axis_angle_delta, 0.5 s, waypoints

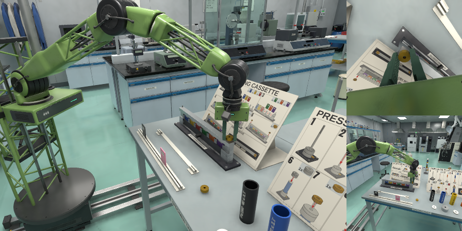R 1104 -124 107, 0 0 -100, -99 -11 0, 26. Base. Camera 1138 -853 519, -29 87 -40, 95 30 -4

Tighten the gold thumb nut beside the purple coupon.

position: 0.1 0.0 0.0; rotation: 0.00 0.00 -1.00 45.4; gripper: 0.0
base: 0.0 0.0 0.0
